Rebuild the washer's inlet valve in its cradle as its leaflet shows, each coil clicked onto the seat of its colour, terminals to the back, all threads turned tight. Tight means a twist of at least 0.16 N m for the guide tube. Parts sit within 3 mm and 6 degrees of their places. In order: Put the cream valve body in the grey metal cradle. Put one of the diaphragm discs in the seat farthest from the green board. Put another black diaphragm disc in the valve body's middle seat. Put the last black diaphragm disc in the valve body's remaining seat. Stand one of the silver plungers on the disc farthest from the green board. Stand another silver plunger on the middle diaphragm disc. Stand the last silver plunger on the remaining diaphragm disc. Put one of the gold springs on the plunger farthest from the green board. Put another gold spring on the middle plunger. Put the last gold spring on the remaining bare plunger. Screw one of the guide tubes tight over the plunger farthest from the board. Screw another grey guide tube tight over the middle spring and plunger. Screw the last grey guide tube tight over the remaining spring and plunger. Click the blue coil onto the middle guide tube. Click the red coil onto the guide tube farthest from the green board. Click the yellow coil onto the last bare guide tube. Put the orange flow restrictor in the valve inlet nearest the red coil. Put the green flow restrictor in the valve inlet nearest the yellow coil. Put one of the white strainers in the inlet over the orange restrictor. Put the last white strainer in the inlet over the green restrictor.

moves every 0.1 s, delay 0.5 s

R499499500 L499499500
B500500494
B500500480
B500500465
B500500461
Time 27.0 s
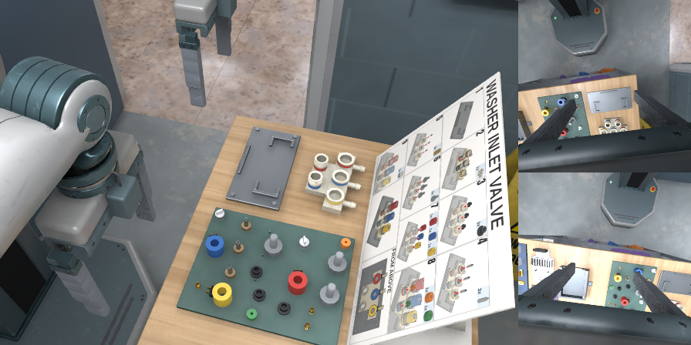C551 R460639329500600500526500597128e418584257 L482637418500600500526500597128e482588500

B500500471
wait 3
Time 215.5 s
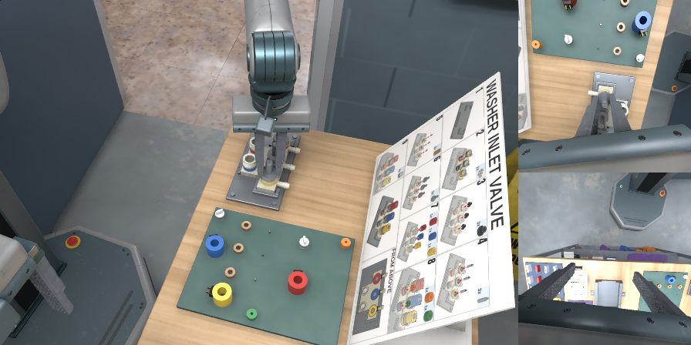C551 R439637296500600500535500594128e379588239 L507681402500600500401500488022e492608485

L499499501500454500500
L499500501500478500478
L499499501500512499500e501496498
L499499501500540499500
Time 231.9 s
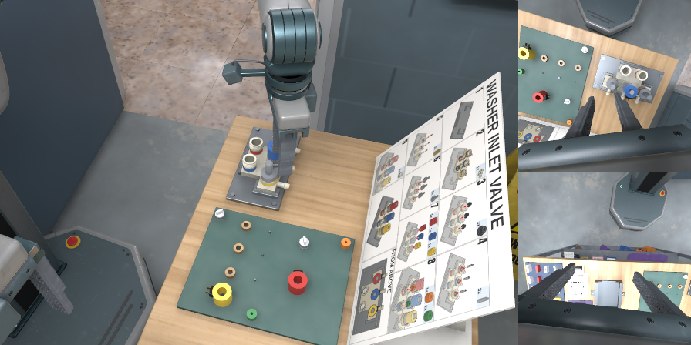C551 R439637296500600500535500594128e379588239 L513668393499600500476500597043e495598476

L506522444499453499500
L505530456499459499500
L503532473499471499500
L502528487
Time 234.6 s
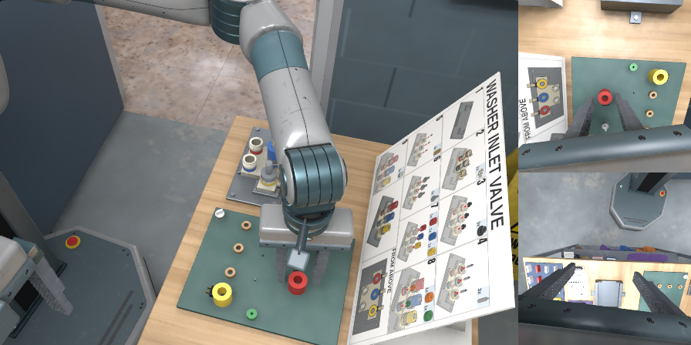C551 R439637296500600500535500594128e379588239 L519685347500600500400500507046e494608428

hold
hold
L499498502
L499496502
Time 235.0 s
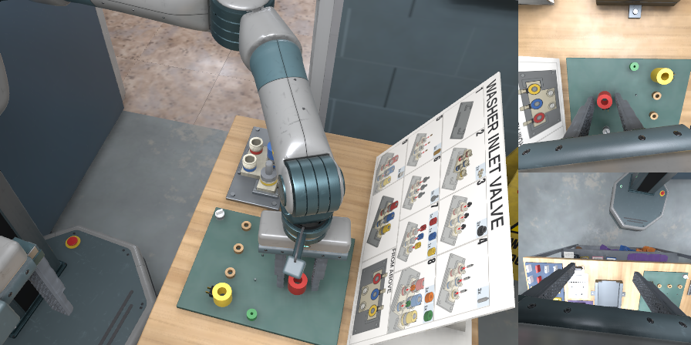C551 R439637296500600500535500594128e379588239 L519689347500600500401500510035e494610428

L499490502
L500482501
L500469503500501500500
L499457507500503500500
L498452521500515500500
L497453537500528500500
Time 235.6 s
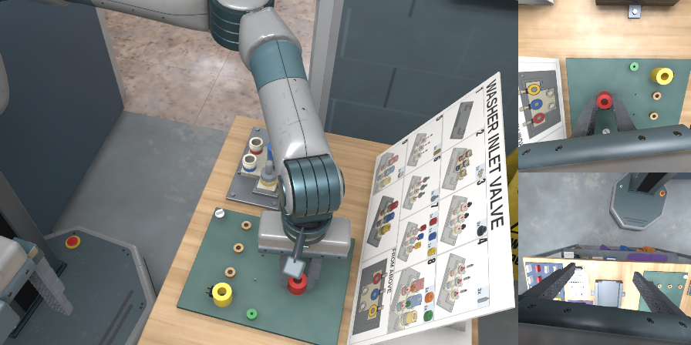C551 R439637296500600500535500594128e379588239 L519689347500600500401500510031e494610428

L495466553500538500500e508479550
L495478563500542501500
L495488569501543501500
L494495571501543501500
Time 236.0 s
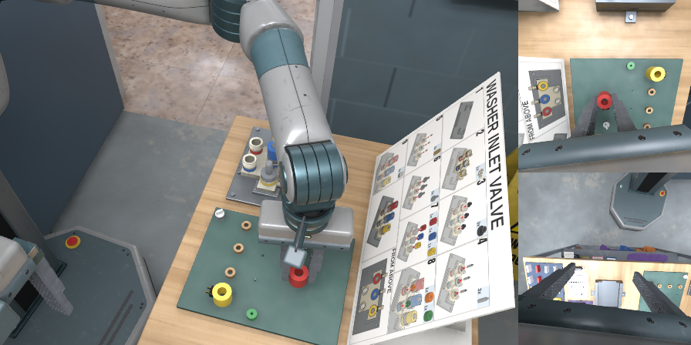C551 R439637296500600500535500594128e379588239 L519681347500600500401500511031e495606429

L494497572501544501500
L494498572501544501500
L494498572501544501500
L494498572500543501500
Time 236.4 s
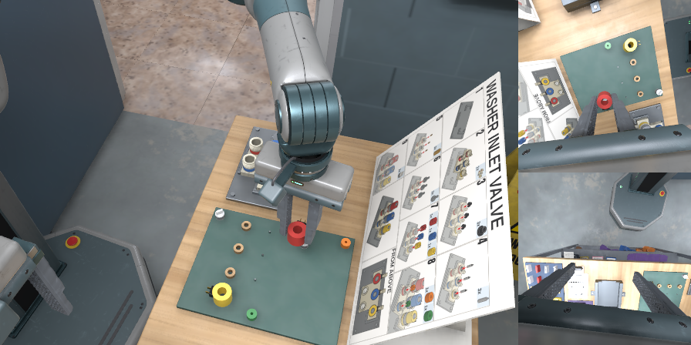C551 R439637296500600500535500594128e379587239 L518668361501600499411501545031e497598445

L494498572500543501500
L495499571500543500500
L495502565501540500500
L495505557501535500500
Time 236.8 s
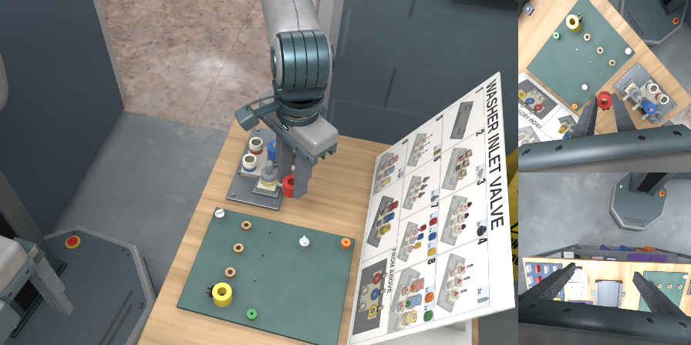C551 R439637296500600500535500594128e378587239 L517667384501600499443501582031e496597468

L496507542501526500500
L497508527501517500500
L498507514
L499506506
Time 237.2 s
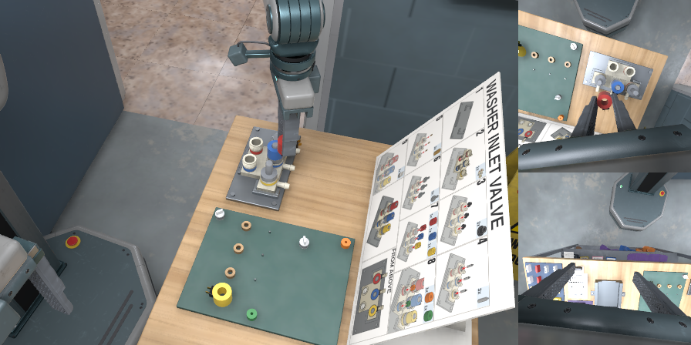C551 R439637296500600500535500594128e378587239 L515666408500600499490501599031e491598490

hold
L499501501
hold
hold
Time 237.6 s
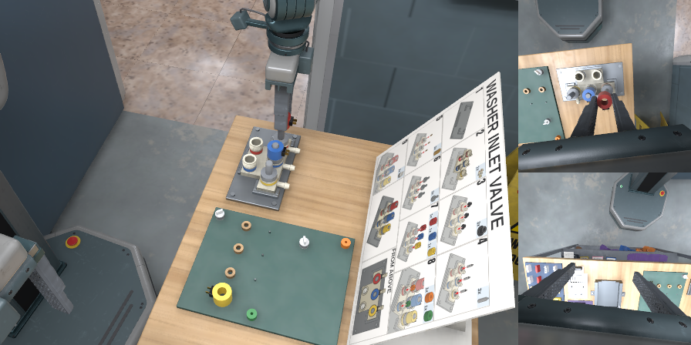C551 R439637296500600500535500594128e378587239 L514668423500600499523501597031e484600504

hold
hold
L499499499
hold
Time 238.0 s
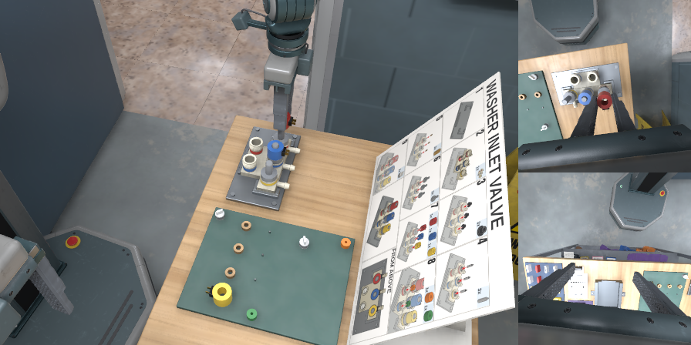C551 R439637296500600500535500594128e379587239 L514670425500600500526500597031e484601505

hold
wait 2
L499500500
L499502499
L499504499
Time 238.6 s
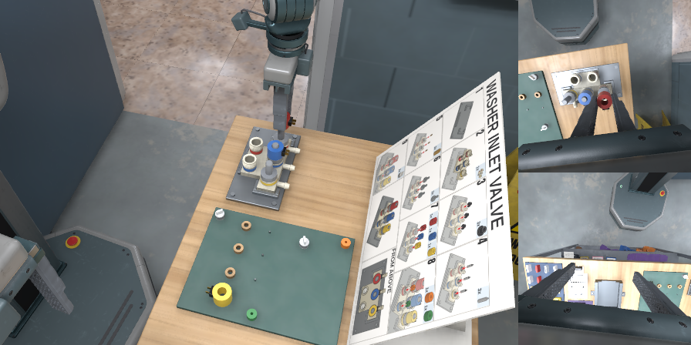C551 R439637296500600500535500594128e379587239 L514670425500600500526500597031e484601505

L499505499
L499506500
L499506501
L498506501
L498506501
L498506500
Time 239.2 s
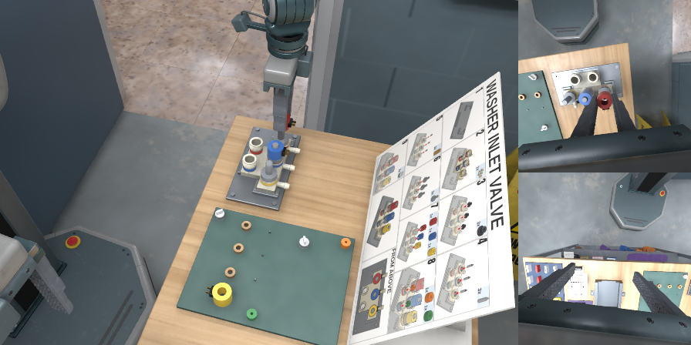C551 R439637296500600500535500594128e379587239 L514671424500600500526500597031e484601504

L499506500
L499506500
L499505500
L499505500
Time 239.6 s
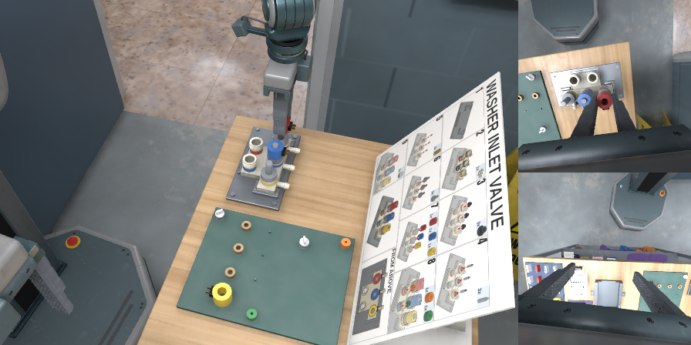C551 R439637296500600500535500594128e379587239 L514673424500600500526500597031e484602504

L499505500
L499506500
L499506501
L499506501
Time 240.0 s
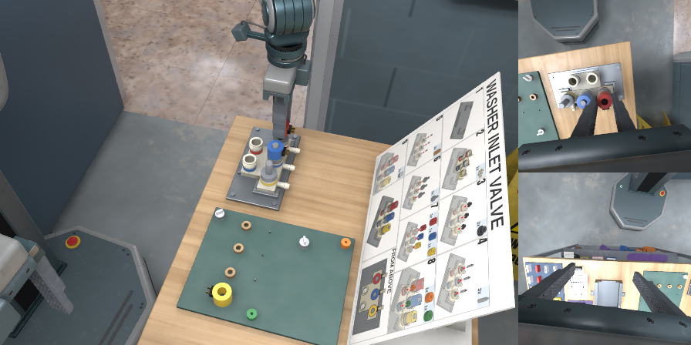C551 R439637296500600500535500594128e379587239 L514676424500600500526500597031e484603504

L499506501
L499506500
L499508500
L499510500
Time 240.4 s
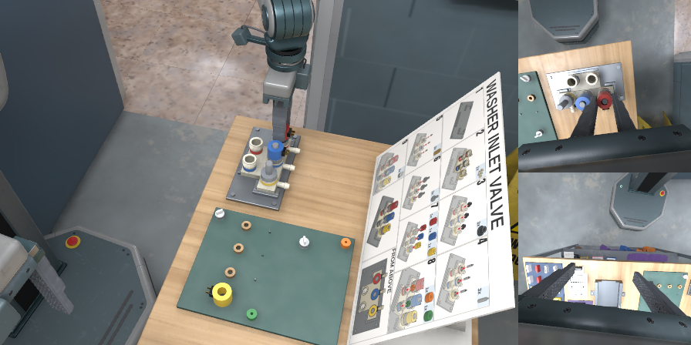C551 R439637296500600500535500594128e379587239 L514678424500600500526500597031e484604504

L499513500
L500500500
L499499500
hold
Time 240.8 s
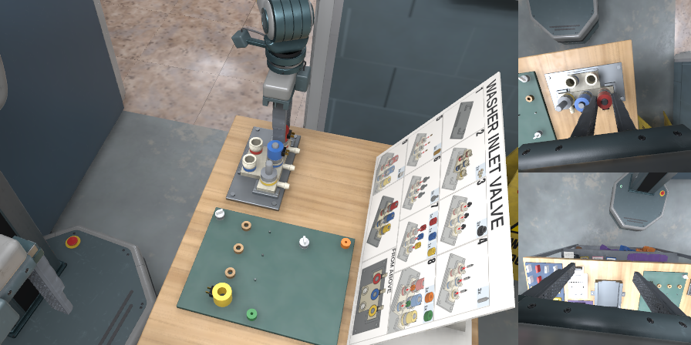C551 R439637296500600500535500594128e379587239 L514679424500600500526500597031e484605504

hold
hold
hold
L499499500500500500510
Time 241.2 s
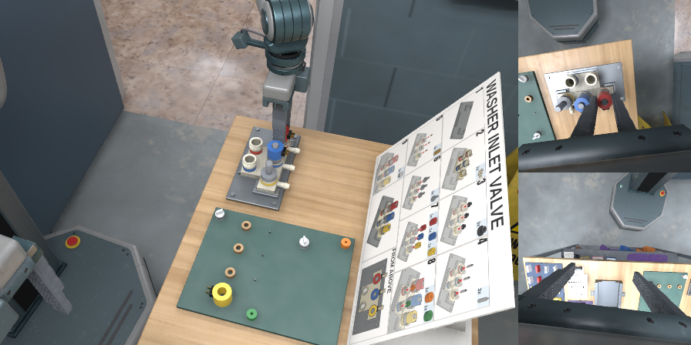C551 R439637296500600500535500594128e379587239 L514679425500600500526500597031e484605504

L499499500499500500506
hold
hold
hold
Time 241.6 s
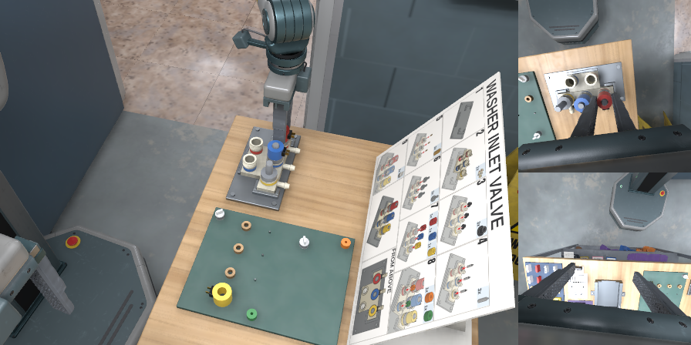C551 R439637296500600500535500594128e379587239 L514679424500600500526500597031e484605504

L498498500
L499496500
L499491500
L499484500
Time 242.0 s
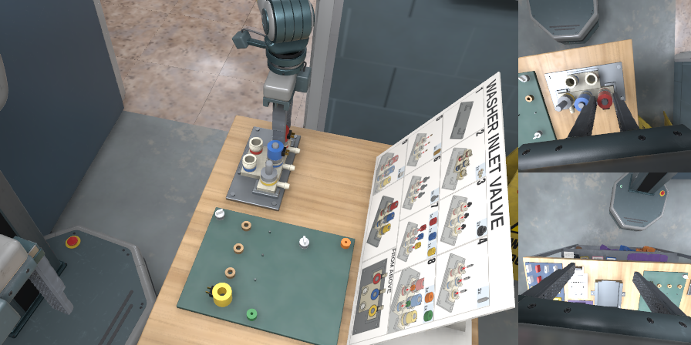C551 R439637296500600500535500594128e378587239 L514679424500600500526500597037e484605504

L496475493500493500500
L493468483500483500500
L489470467500468500500
L485480456501456500500
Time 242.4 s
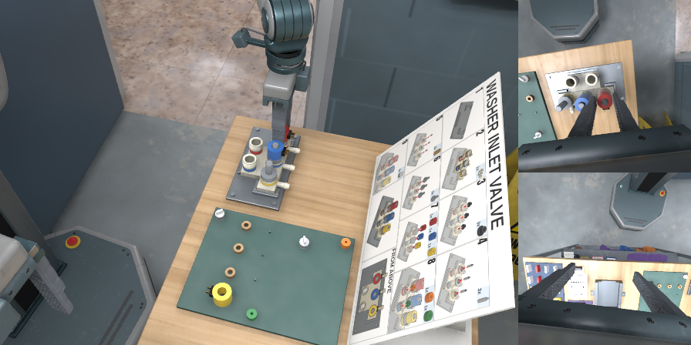C551 R439637296500600500535500594128e378587239 L514679424500600499526501597037e484605504

L483491447501447500500e521495453
L481497444500442500500e520498449
L480500442499440500503e517497447
L480502442499439500500
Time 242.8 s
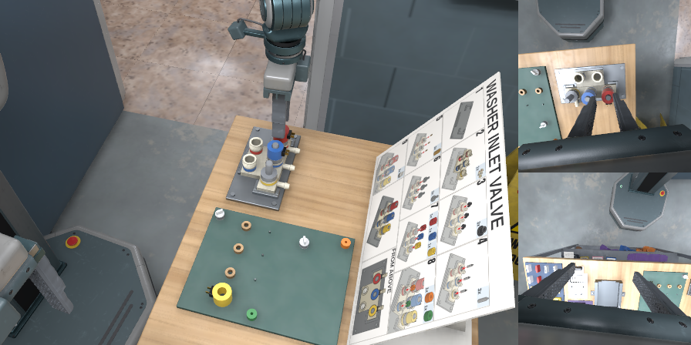C551 R439637296500600500535500594128e379587239 L513671421500600499515501599037e485603503

L480502441499439500500
L479502440500438500500
L479502439500437500504
L479502439500436500500
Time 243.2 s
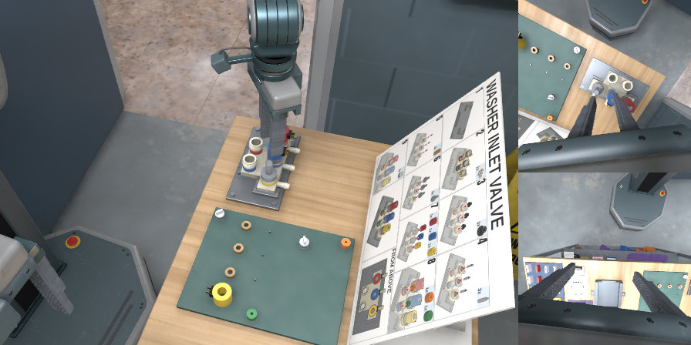C551 R439637296500600500535500594128e379587239 L508668404500600500457500590037e491600490

L479502439499436499500
L479502439499436499500
L479503440499436499500e497503437
L480506440499436499500e494502437
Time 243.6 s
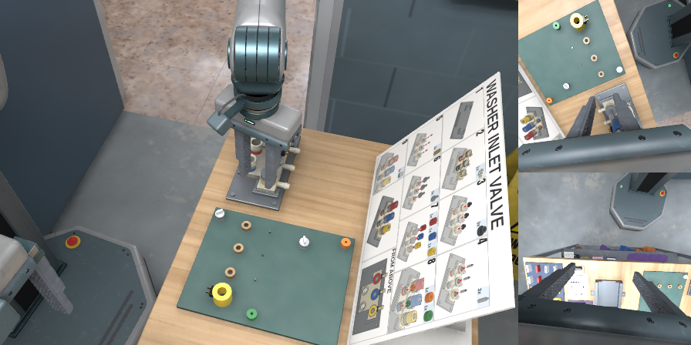C551 R439637296500600500535500594128e379587239 L501669384500600501409500542044e496600472

L481513444499437499500
L483524451499440499500
L487531463499449499500
L492531478499467499500
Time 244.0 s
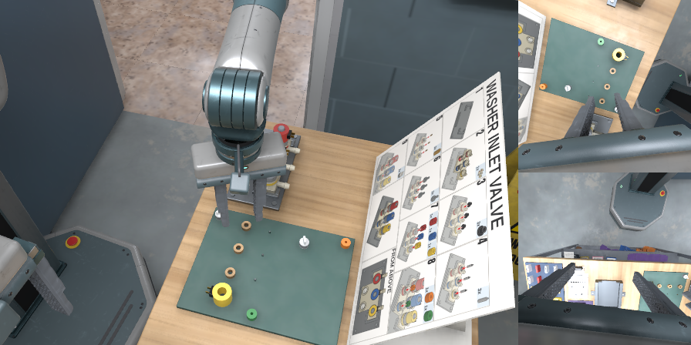C551 R439637296500600500535500594128e379587239 L495670364500600501405500470044e497601451

L496524490
L498515497
L498508500
L499503501500500500500
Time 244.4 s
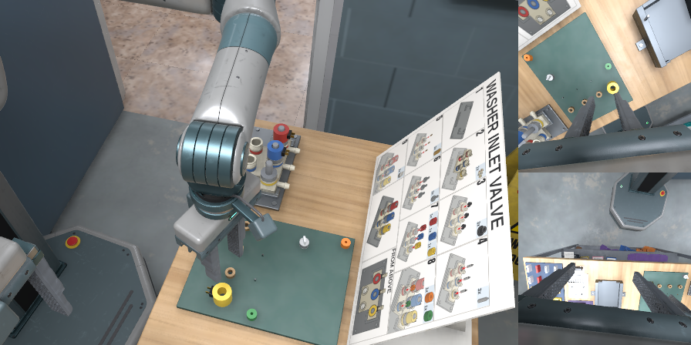C551 R439637296500600500535500594128e379587239 L489675345500600501447501415044e495603431

hold
hold
hold
hold
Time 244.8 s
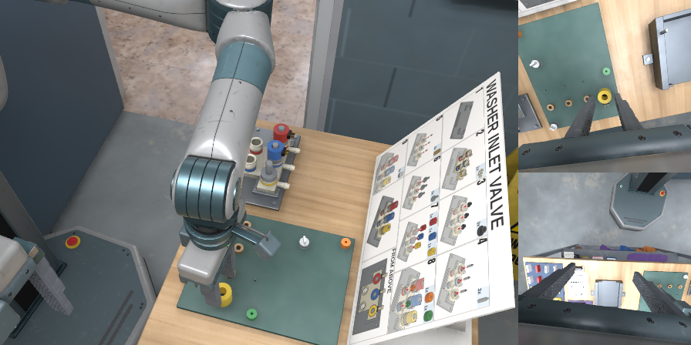C551 R439637296500600500535500594128e379587239 L487683341500600501466501406044e493609425

hold
L500499502
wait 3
L500505502499498500500
L500511501499496500500
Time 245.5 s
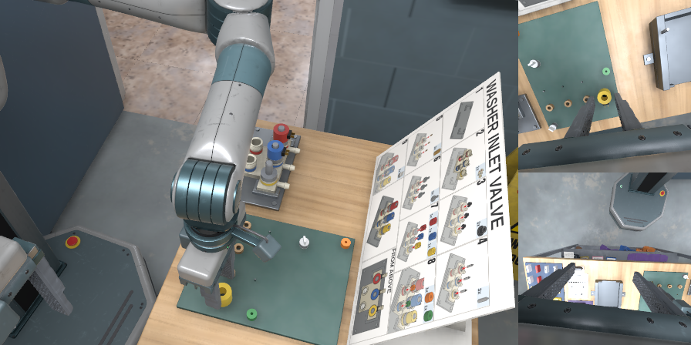C551 R439637296500600500535500594128e379587239 L487684341500600501466501406044e493609425

L500515501499496500500
L500514501
L499509501
L499504501499500500460
L499501501499500500460
L500500502500500500464
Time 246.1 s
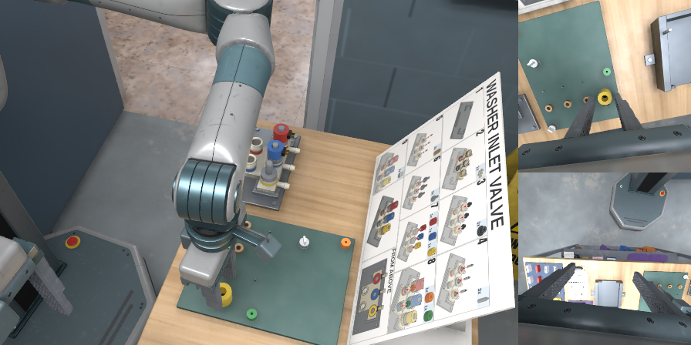C551 R439637296500600500535500594128e379587239 L488685341500600500467501405044e493610426

hold
L500499502
L499498501
L499496501
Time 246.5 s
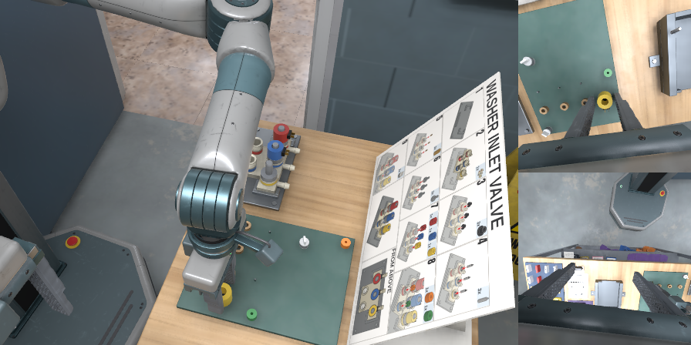C551 R439637296500600500535500594128e379587239 L488689341500600500469500405036e493613426

L499489501
L500481502499501500500
L501468504499507500500
L502459508500515500500
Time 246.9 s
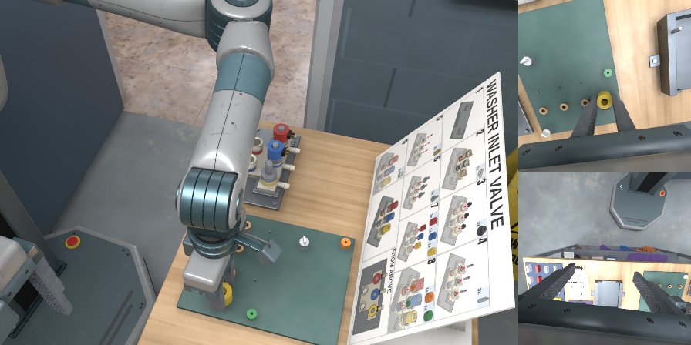C551 R439637296500600500535500594128e379587239 L488689341500600500469500405031e493613426

L504456515500531500500
L506460523500546500500
L509468533500557500500
L511476539500561500500
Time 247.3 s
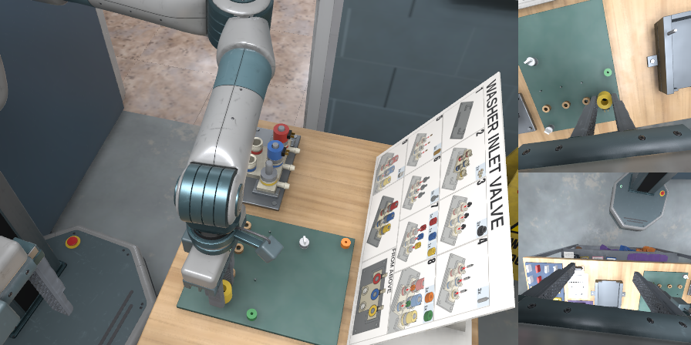C551 R439637296500600500535500594128e379587239 L488686341500600500469500405031e493612426

L513485543500562500500
L514491545501563500500
L514495546501563500500
L514497546501563500500
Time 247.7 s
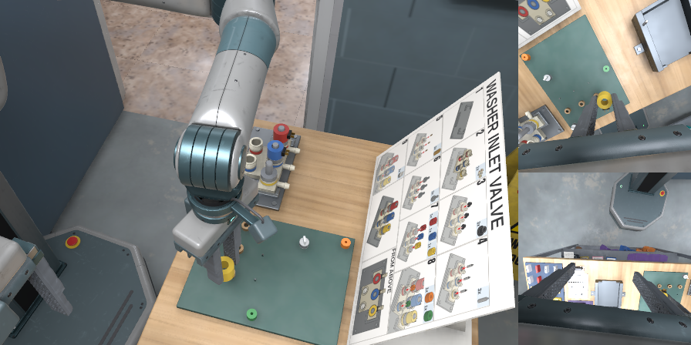C551 R439637296500600500535500594128e379587239 L489672346500600499437500423031e495604430

L514498546500563501500
L514498546500563501500
L514498546500563500500e498499542
L514497546501562500500e496496540
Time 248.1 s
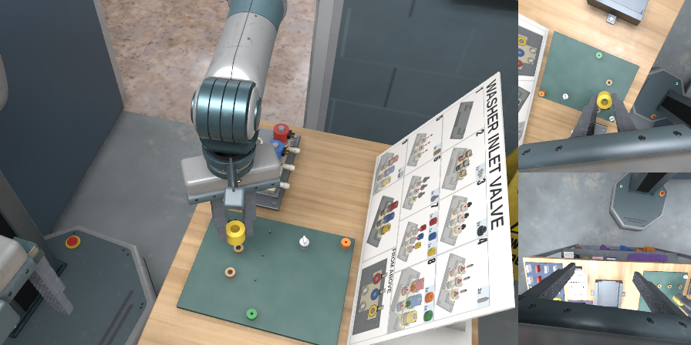C551 R439637296500600500535500594128e379587239 L494667360500600499401500483031e497600444

L514498546501562500500
L514498546501563500500
L514501546500563500500
L514503544500560500500
